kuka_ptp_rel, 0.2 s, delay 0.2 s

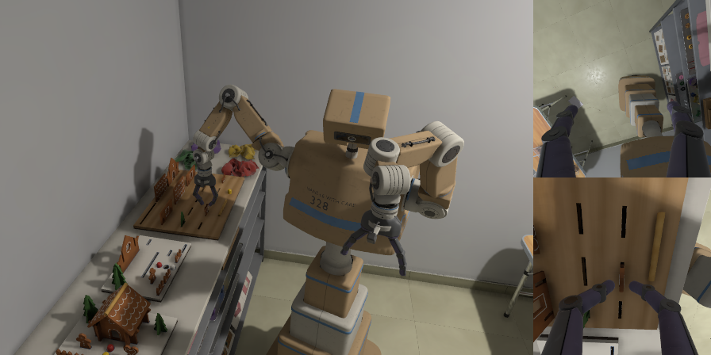R joints 35 133 -92 119 -33 11 -27, 21 -603 76, 0 0 -100, -31 95 0, 20, tips 0 -19 146, 0 18 147. L joints 155 -1 -145 73 -67 76 -124, 398 188 400, 0 0 -100, 0 -100 0, 126, tips 0 75 146, 0 -74 147. Torso joints 540. Base. Camera 1212 296 1094, -76 -39 -51, -47 88 3

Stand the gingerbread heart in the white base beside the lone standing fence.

R: PTP_REL {A1 0.45, A2 -1.60, A3 -1.58, A4 -0.67, A5 1.03, A6 -1.17, A7 -0.09}
R: GRIP(19.9)
L: PTP_REL {A1 0.01, A2 0.09, A3 0.01, A4 0.06, A5 0.00, A6 -0.05, A7 -0.02}
